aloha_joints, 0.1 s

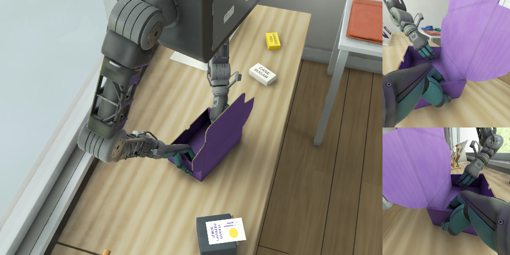R joints 29 27 -133 75 -1 16 62, -49 -100 30, -64 7 -76, 11 99 -1, 5, tips 14 36 123, 21 55 123, 4 56 122, -12 58 120. L joints 7 34 -86 72 -86 48 108, -18 130 31, -65 12 -75, 17 99 1, 4, tips 14 -35 124, 20 -54 125, 4 -55 123, -12 -55 121. Torso joints 660. Base. Camera -539 909 1455, 34 -52 -78, -85 -53 -2
[0.119, 0.587, -1.494, 1.256, -1.506, 0.835, 1.889, 0.04, 0.014, -0.035, 0.124, 0.020, -0.054, 0.125, 0.004, -0.055, 0.123, -0.012, -0.055, 0.121, 0.510, 0.471, -2.329, 1.305, -0.015, 0.280, 1.074, 0.05, 0.014, 0.036, 0.123, 0.021, 0.055, 0.123, 0.004, 0.056, 0.122, -0.012, 0.058, 0.120, 0.660, 0.000, 0.000, 0.000]

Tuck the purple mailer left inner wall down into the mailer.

[0.099, 0.619, -1.484, 1.297, -1.497, 0.806, 1.896, 0.00, 0.014, -0.033, 0.124, 0.021, -0.054, 0.125, 0.004, -0.054, 0.123, -0.012, -0.053, 0.120, 0.507, 0.491, -2.317, 1.325, -0.013, 0.283, 1.065, 0.00, 0.013, 0.034, 0.124, 0.020, 0.054, 0.123, 0.004, 0.058, 0.123, -0.012, 0.059, 0.120, 0.660, 0.000, 0.000, 0.000]
